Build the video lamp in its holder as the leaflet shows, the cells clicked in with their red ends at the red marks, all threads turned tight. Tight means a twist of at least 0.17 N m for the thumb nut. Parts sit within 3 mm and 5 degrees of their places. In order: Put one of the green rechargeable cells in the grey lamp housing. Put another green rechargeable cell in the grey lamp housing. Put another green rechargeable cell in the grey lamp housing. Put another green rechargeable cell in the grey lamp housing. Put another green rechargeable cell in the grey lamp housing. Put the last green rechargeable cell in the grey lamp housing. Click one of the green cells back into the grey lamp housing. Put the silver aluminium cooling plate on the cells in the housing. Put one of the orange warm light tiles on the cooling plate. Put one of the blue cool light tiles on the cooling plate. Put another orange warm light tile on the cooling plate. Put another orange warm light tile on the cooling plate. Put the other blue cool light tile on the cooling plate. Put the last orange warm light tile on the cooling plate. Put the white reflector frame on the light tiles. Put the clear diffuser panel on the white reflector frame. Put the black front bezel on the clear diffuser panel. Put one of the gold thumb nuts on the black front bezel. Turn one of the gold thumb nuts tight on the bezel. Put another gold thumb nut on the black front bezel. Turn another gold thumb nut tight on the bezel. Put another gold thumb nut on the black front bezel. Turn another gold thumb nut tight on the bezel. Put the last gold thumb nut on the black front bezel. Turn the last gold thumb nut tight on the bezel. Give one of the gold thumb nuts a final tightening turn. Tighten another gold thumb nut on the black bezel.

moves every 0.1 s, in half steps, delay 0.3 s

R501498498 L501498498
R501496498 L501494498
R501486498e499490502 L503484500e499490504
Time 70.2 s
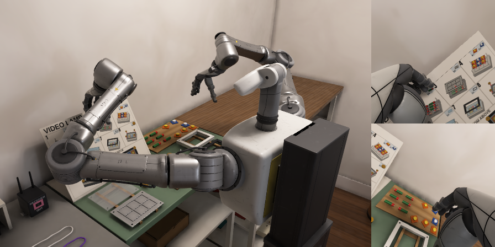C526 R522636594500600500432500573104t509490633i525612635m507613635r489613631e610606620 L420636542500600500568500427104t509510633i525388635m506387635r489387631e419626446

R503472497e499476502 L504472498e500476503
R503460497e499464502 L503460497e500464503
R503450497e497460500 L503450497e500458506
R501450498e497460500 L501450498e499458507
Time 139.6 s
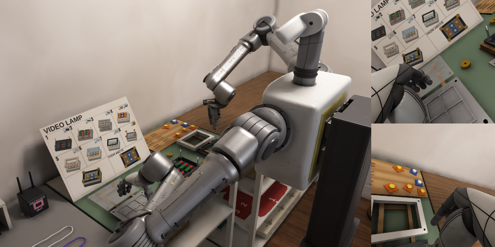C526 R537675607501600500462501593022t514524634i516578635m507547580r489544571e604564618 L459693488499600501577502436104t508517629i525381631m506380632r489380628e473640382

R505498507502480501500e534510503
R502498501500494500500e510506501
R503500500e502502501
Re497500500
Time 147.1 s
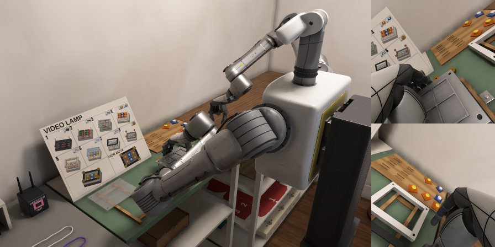C526 R541675614500600500423500564022t514524634i516578635m507547580r489544571e620564619 L496686547499600502578502438104t509512632i525384632m507385634r490384630e475665457

L500506497t498481503
L500506497t498481503
Lt497481503
Lt497481503
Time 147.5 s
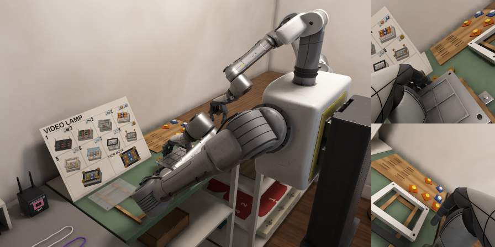C526 R541675614500600500423500564022t514524634i516578635m507547580r489544571e620564619 L496688547499600502578502438104t509512632i525384632m507385634r489384630e476665456

Lt497481503
Lt497481503
Lt497481503
Lt497481503
Lt497481503i500509503
Lt497481503
Lt497481503
Lt497481503
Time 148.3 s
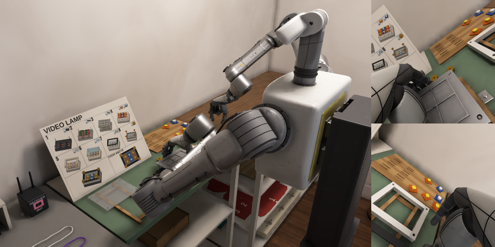C526 R541675614500600500423500564022t514524634i516578635m507547580r489544571e620564619 L496688547499600502578502438104t509512632i525384632m507385634r489384630e476665456

Lt497481503
Lt497481503
Lt497481503
L501498496t497481502
L501500496t497481502
L500506497t497482502
L500512497t497483502
L500516497t497483502i499511503m500508501
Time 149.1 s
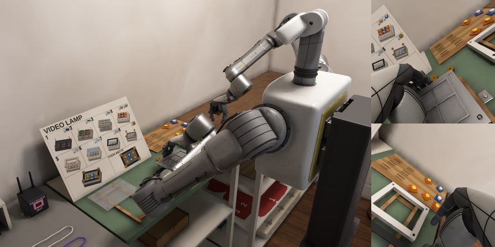C526 R541675614500600500423500564022t514524634i516578635m507547580r489544571e620564619 L496689547499600502578502438104t509511632i525383632m507384634r489383630e476666456

L500520497t497484502
L500520497t497483502
L500520497t497483502e499500492
L501518496t497483502
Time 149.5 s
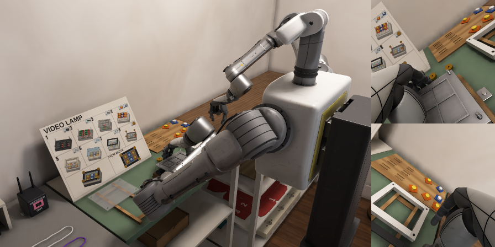C526 R541675614500600500423500564022t514524634i516578635m507547580r489544571e620564619 L496693547499600502578502438104t509511632i525383632m507384634r489383630e477667454

L501514496t497483502
L501508498t497483502
L501504498t497484502
Lt497483502i499510503
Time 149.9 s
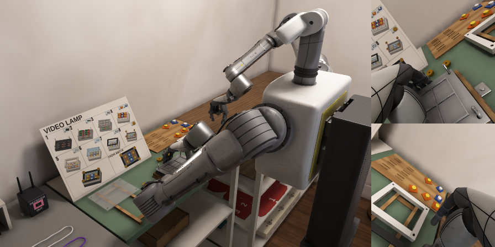C526 R541675614500600500423500564022t514524634i516578635m507547580r489544571e620564619 L496697547499600502578502438104t509511632i525383632m507384633r489383630e477667453

L500502497t497483502
Lt497483502
Lt497484502
Lt497484502
L500498497t497484502
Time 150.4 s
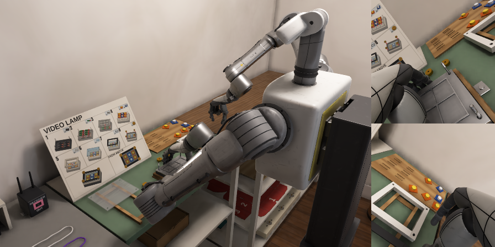C526 R541675614500600500423500564022t514524634i516578635m507547580r489544571e620564619 L496697547499600502578502438104t509511632i525383632m507383633r489383630e477668453

L500494497t497483502
L500486497t496483502
L501478498t496484502m500509501
L501468498t496484502
L501464496t496484502
L500464497t496484502
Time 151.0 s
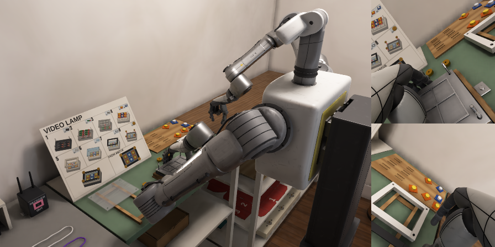C526 R541675614500600500423500564022t514524634i516578635m507547580r489544571e620564619 L496695547499600502578502438104t509511632i525383632m507384634r489383630e477667453

L501466498t496484502
L500470497t496484502e490486512
L500472497t496484502
L500480497t496484502
